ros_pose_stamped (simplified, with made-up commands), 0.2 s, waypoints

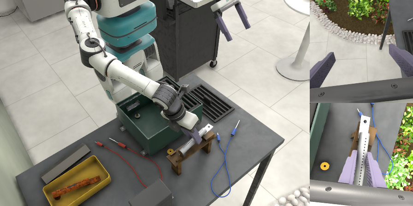R 686 -237 890, 24 31 -92, 97 3 26, 21. L 482 303 991, 67 -2 -74, -3 -100 0, 128. Base. Camera 1049 -707 1718, -53 43 -73, 69 72 -7
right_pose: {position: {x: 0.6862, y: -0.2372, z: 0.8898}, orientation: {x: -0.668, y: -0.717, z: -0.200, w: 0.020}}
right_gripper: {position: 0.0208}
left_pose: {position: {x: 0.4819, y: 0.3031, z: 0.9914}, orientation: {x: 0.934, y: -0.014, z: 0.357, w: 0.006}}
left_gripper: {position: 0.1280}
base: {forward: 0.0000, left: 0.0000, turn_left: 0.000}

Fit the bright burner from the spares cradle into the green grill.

right_pose: {position: {x: 0.6862, y: -0.2371, z: 0.8938}, orientation: {x: -0.668, y: -0.717, z: -0.199, w: 0.020}}
right_gripper: {position: 0.0000}
left_pose: {position: {x: 0.4823, y: 0.3030, z: 0.9911}, orientation: {x: 0.934, y: -0.014, z: 0.357, w: 0.006}}
